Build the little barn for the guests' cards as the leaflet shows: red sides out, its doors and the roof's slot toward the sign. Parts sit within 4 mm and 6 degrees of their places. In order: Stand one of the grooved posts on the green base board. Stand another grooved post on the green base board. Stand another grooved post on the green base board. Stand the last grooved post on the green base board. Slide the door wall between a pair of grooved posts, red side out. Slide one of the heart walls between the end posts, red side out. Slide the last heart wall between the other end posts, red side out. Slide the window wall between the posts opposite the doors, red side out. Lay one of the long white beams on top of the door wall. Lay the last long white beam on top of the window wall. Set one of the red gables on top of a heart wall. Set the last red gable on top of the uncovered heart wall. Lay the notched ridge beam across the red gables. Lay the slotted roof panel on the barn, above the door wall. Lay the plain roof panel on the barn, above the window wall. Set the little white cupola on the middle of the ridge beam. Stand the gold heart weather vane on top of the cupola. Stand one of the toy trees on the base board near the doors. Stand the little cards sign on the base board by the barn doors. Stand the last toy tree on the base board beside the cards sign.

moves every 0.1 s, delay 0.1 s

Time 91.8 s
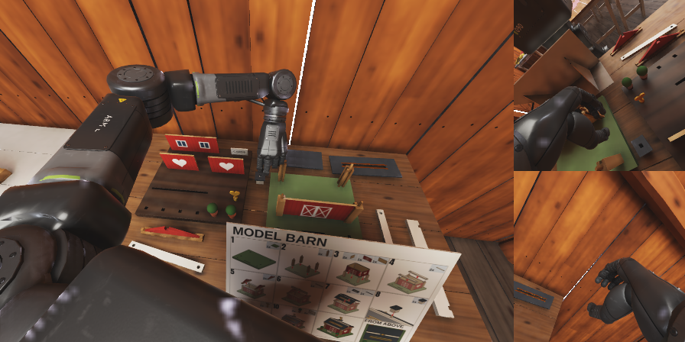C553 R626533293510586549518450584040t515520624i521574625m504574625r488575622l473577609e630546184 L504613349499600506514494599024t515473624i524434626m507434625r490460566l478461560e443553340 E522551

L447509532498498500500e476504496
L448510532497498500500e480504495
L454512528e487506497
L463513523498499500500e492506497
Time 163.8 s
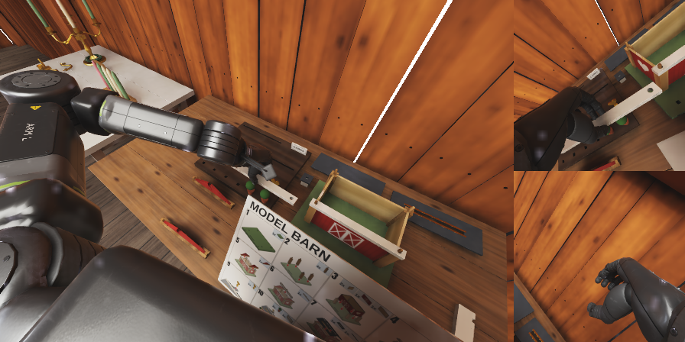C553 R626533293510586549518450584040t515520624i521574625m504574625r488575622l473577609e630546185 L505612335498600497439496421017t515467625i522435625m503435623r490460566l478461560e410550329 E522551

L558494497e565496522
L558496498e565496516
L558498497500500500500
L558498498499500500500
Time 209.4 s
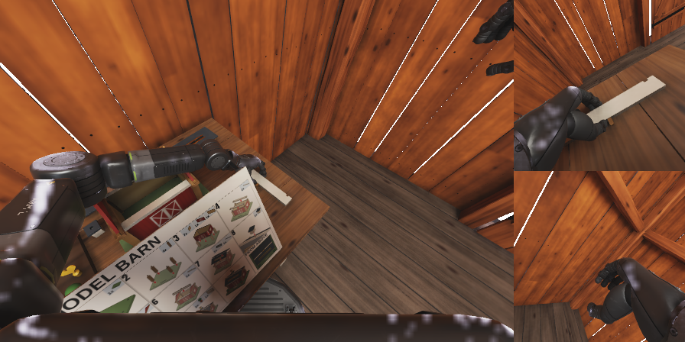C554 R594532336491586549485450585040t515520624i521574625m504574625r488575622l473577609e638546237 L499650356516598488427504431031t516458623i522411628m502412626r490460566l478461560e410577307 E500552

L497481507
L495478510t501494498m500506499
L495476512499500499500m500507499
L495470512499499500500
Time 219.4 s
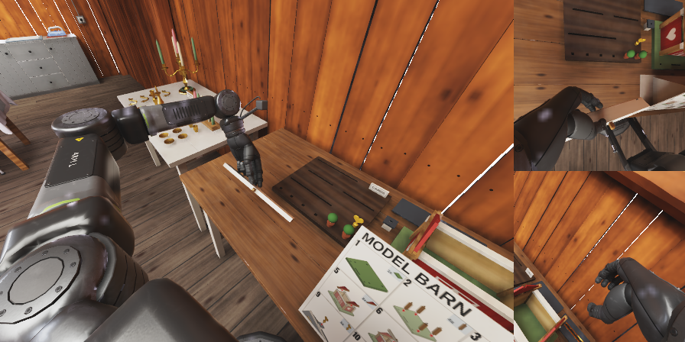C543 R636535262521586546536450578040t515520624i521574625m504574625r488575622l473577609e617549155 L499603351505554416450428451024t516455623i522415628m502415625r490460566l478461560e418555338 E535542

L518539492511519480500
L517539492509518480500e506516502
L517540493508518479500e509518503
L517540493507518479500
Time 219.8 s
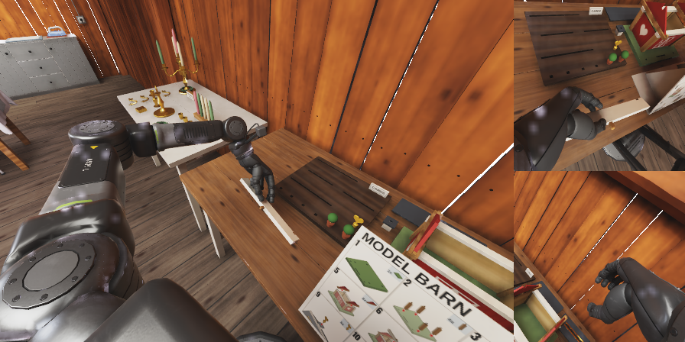C543 R636535262521586546536450578040t515520624i521574625m504574625r488575622l473577609e617549155 L506619348499564424422452460024t516455623i522415628m502415625r490460566l478461560e421562339 E535542

L517541492505519478500
L517541492503519478500
L516540493502518479500
L514537494502516482500
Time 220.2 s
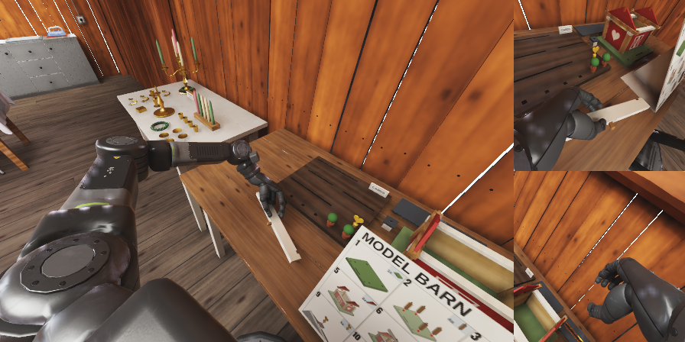C543 R636535262521586546536450578040t515520624i521574625m504574625r488575622l473577609e617549155 L512634346500569427405477478024t516455623i522415628m502415625r490460566l478461559e426571340 E535542

L511533496501512485500
L507525497501508490500
L503516498e511509500
L500506499
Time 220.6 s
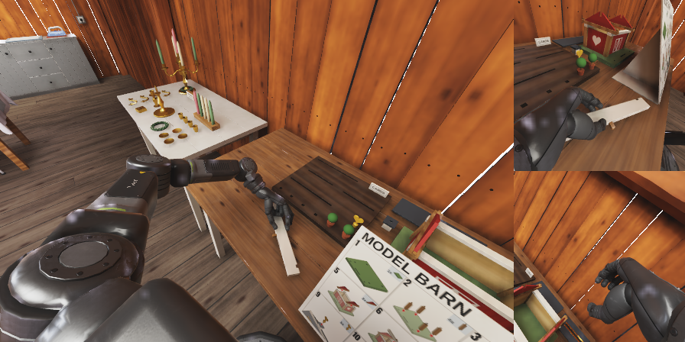C543 R636535262521587546536450578040t515520624i521574625m504574625r488575622l473577609e616549155 L517648344501570428400498496024t516455623i522415628m502415625r490460566l478461560e435583339 E535542

L499501500500500500500
hold
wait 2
L500500500
L500501501
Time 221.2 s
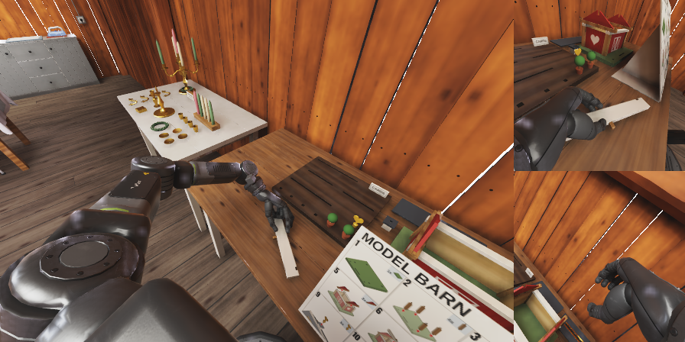C543 R636536262521586546536450578040t515520624i521574625m504574625r488575622l473577609e616549155 L517649344501570428400498496024t516455623i522415628m502415625r490460566l478461559e436583339 E535542

L500503500
L500504500
L499504500
L499504501
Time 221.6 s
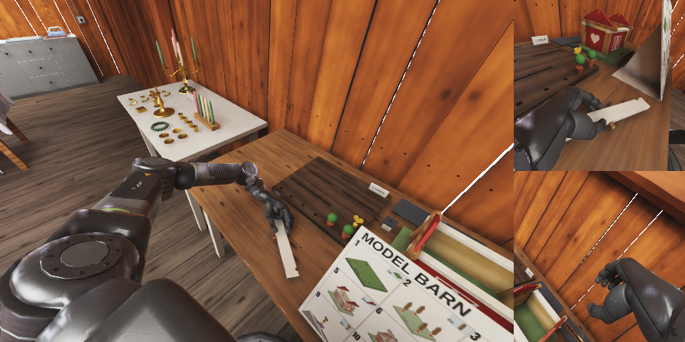C543 R636536262521586546536450578040t515520624i521574625m504574625r488575622l473577609e616549155 L517651344501570428400498496024t516455623i522415628m502415625r490460566l478461560e436584339 E535542

L499504500
L500503500
L500502500
hold
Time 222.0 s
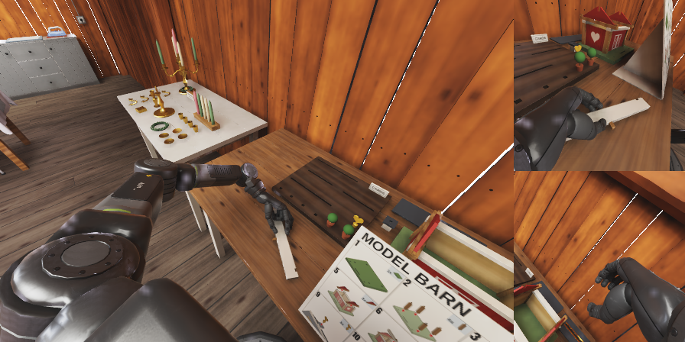C543 R636536262521586546536450578040t515520624i521574625m504574625r488575622l473577609e616549155 L517652344501570428400498496024t516455623i522415628m502415625r490460566l478461560e437585339 E535542

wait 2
Lt500497499m500503500
Lt500501500m500501500
Li500499500m500499500
Lt500502500i500498500m500498500
Lt500502500i500497500m500497500
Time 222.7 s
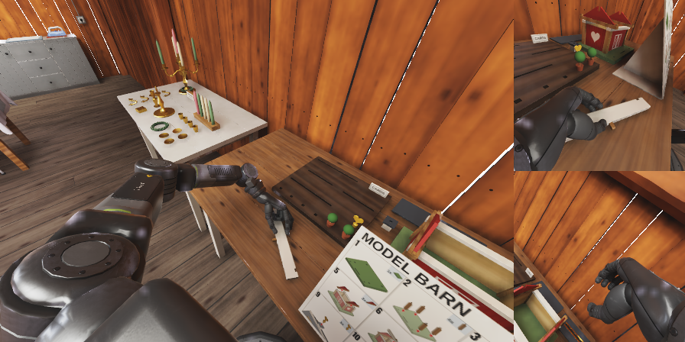C543 R636536262521586546536450578040t515520624i521574625m504574625r488575622l473577609e616549155 L517653344501570428400498496027t516456623i522415628m502414625r490460566l478461560e437585339 E535542

Lt500506500i500494500m500496500
Lt499519501i501488498m502491500
Lt499531501i501487497m503486500
Lt499534501i502489497m503489500
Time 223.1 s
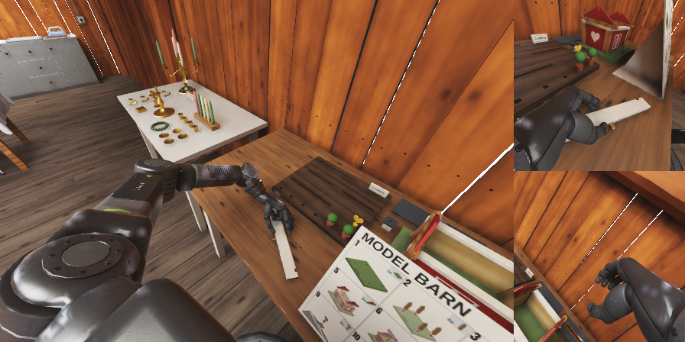C543 R636536262521586546536450578040t515520624i521574625m504574625r488575622l473577609e616549155 L517653344501570428400498496052t515473624i522406627m504405625r490460566l478461560e437585339 E535542

Li501490497m502495500
Lt500513500i501491498m501501500
Lm501504500
Lt500502500m501505500
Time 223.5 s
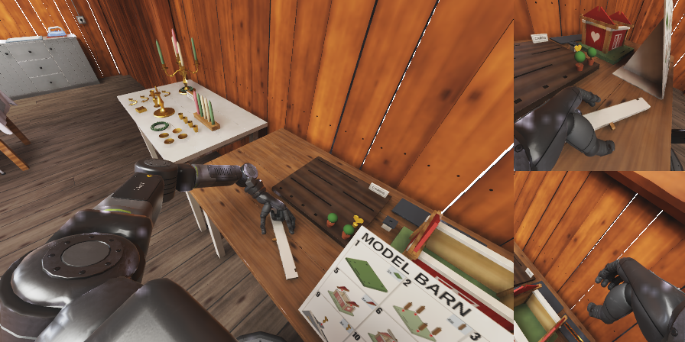C543 R636536262521586546536450578040t515520624i521574625m504574625r488575622l473577609e616549155 L517653344501570428400498496083t515497624i523396625m506401625r490460566l478461560e437585339 E535542

Lt500501500m500505500
Lm500504500
Li500499500m500504500
Li500501500
Li500502501
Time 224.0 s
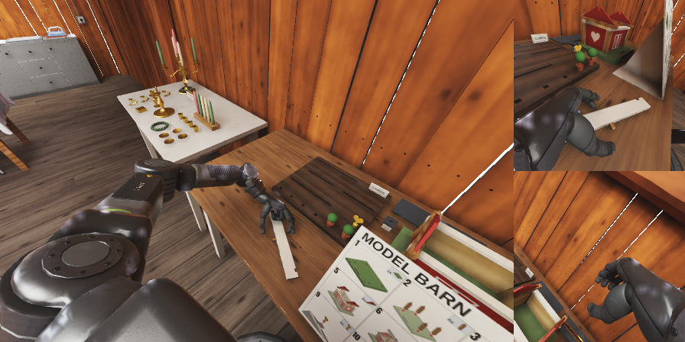C543 R636536262521586546536450578040t515520624i521574625m504574625r488575622l473577609e616549155 L517653344501570428400498496081t515498624i523395624m506408625r490460566l478461560e437585339 E535542

Li500504501
Li500504501
Li500505500
Li500504500
Li500504500
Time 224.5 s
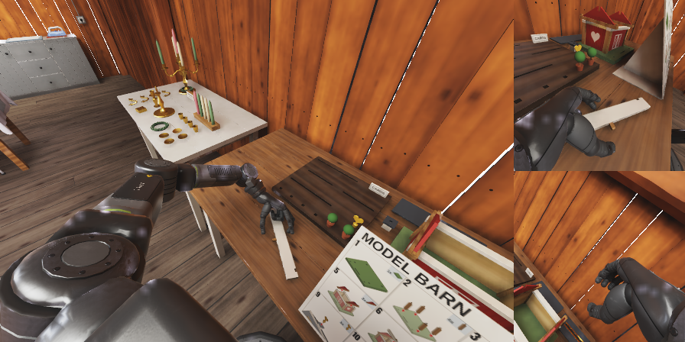C543 R636536262521586546536450578040t515520624i521574625m504574625r488575622l473577609e616549155 L517653344501570428400498496078t515498624i523400625m506408625r490460566l478461560e437585339 E535542

Li500503500
Li500504500
Li500504500
L500498502i501504500
L499496504
L500492508
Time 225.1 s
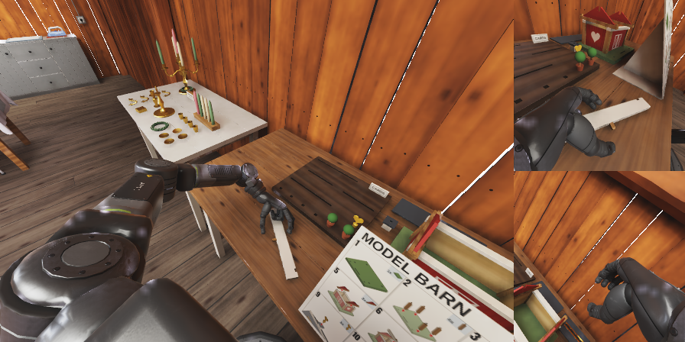C543 R636536262521586546536450578040t515520624i521574625m504574625r488575622l473577609e616549155 L517652345501570428400498496074t515498624i524408625m506408625r490460566l478461560e437585339 E535542

L500489511
L500488512
L499490510
L499493506
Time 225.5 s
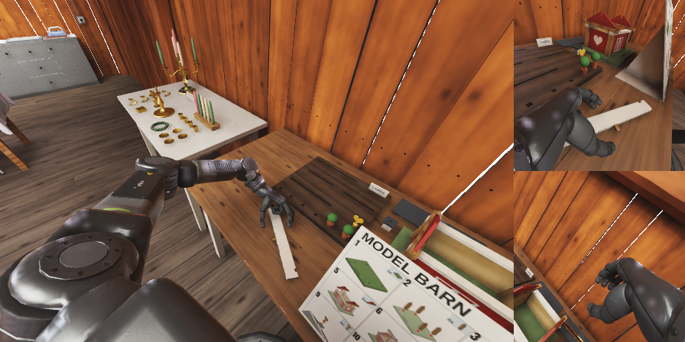C543 R636536262521586546536450578040t515520624i521574625m504574625r488575622l473577609e616549155 L517648348501570428400498496074t515498624i524408625m506408625r490460566l478461560e438584340 E535542

hold
hold
hold
L500496498502500500500t500494500i500506500m500506500
L499492496506499500500t500489500i500511500m500511500
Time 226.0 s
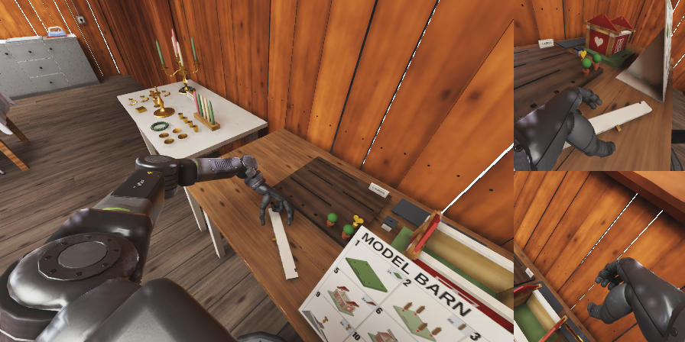C543 R636536262521586546536450578040t515520624i521574625m504574625r488575622l473577609e616549155 L517647349501570428400498496074t515498624i524408625m506408625r490460566l478461560e439583340 E535542

L499490490513498500500t500495500i499502500m500502500
L498490484520497500500i500501500m500501500
L498493479525496500500t500497500i500503500m500504500
L498497477528495500500t500493500m500506500r500500499
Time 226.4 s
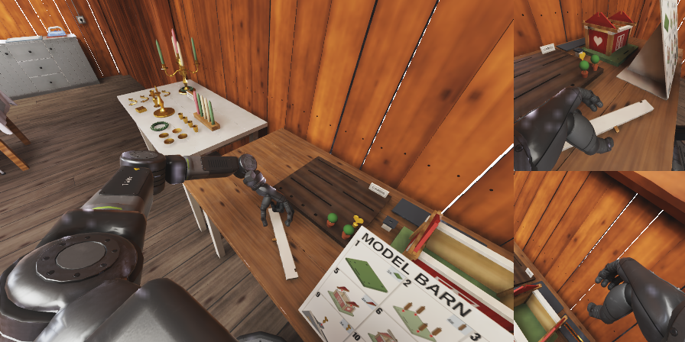C543 R636536262521587546536450578040t515520624i521574625m504574625r488575622l473577609e616549155 L516645346502580441400498494062t515491624i524414625m506414625r490460566l478461560e430578339 E535542

L499499478525495500500t500498500i500501500m500502500r500499500e478476496
L500499481521497500500t500498500i500501500m500501500r500499500e487478499
L500500484519497500500i500501500m500501500r500500501
L499502485518497501500
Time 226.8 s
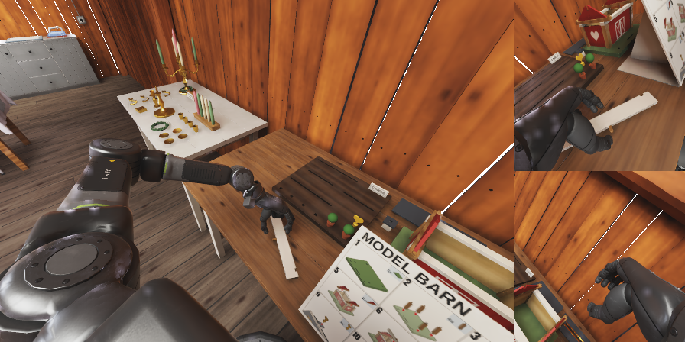C543 R636535262521586546536450578040t515520624i521574625m504574625r488575622l473577609e617549156 L516645339505597475401501487054t515487624i524418625m506418625r490459566l478461560e419567337 E535542

L500504486517497501500
L500506488515498501500e495514494
L500507492511498501500e496517494
L499506497507498500500e497515494
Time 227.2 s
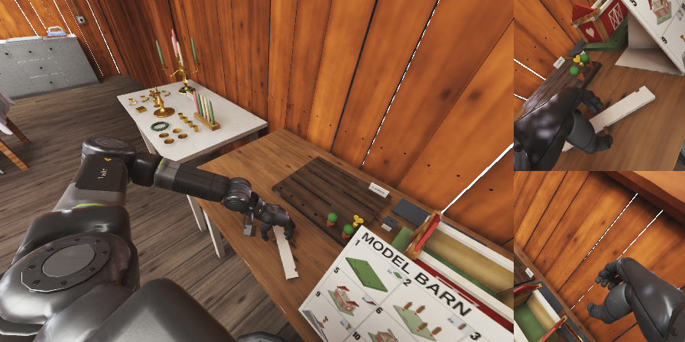C543 R636535262521586546536450578040t515520624i521574625m504574625r488575622l473577609e617549156 L516646334504600494401503485052t515486624i524419625m506420625r490460566l478461560e418569336 E535542

L500504500503499500500
hold
hold
hold
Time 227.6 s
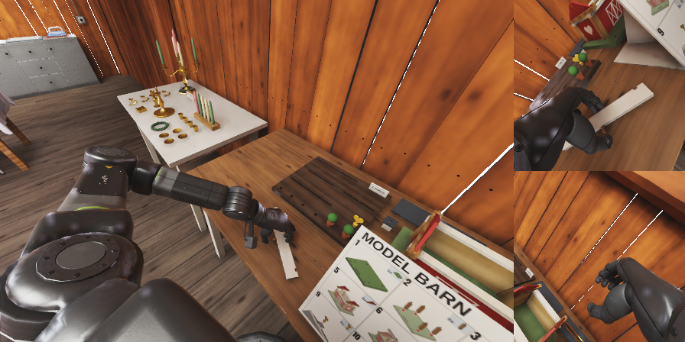C543 R636535262521586546536450578040t515520624i521574625m504574625r488575622l473577609e617549156 L516648333504600500401504483052t515486624i524419625m506420625r490460566l478461560e417573335 E535542

Lt501490500i497491500m498492500
Lt500490501i497497500m498491501
Lt500490501m498491501
Lt500490501i499500501m499491501
Lt501489500i499500501m500491500
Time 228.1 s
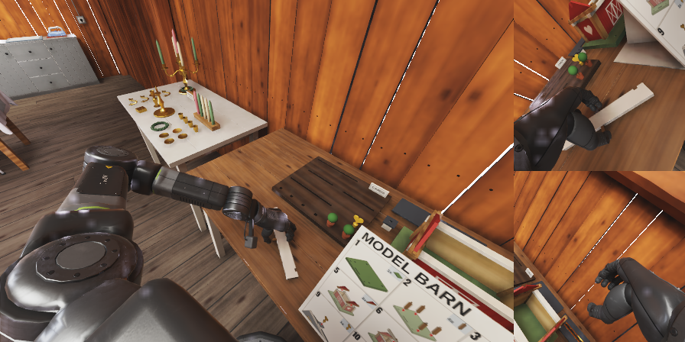C543 R636535262521586546536450578040t515520624i521574625m504574625r488575622l473577609e617549156 L516648334504600500401504483049t515477625i521415625m504411626r490460566l478461560e417573335 E535542

Lt502488499i499499501m500491500
Lt502488498i500497500m500492499
Lm500493499
Li500497500
